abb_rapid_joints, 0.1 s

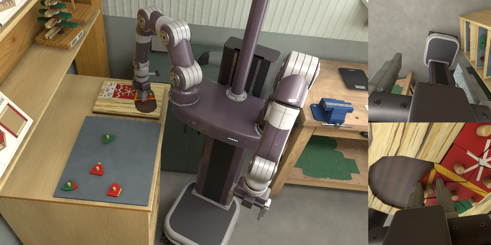R joints 115 31 51 88 0 10 -89, -78 -487 37, 0 0 -100, -44 -90 0, 25. L joints 3 17 13 117 0 33 -3, 393 207 236, 0 0 -100, 0 -100 0, 94. Torso joints 872. Base. Camera 950 193 1127, -64 -27 -72, -45 89 7
T_ROB_R: MoveAbsJ [114.9,31.0,50.5,88.1,0.4,10.2,-88.9], vmax, fine, tool0;
T_ROB_R: g_MoveTo 24.6;
T_ROB_L: MoveAbsJ [3.2,17.4,12.9,116.6,0.0,33.2,-3.3], vmax, fine, tool0;
T_ROB_L: g_MoveTo 94.0;
Set_torso [872.2];
Set_base [0.0,0.0,0.0];

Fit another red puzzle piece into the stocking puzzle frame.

T_ROB_R: MoveAbsJ [114.9,29.9,50.4,88.9,0.4,10.5,-89.0], vmax, fine, tool0;
Set_base [-0.1,-0.1,0.0];
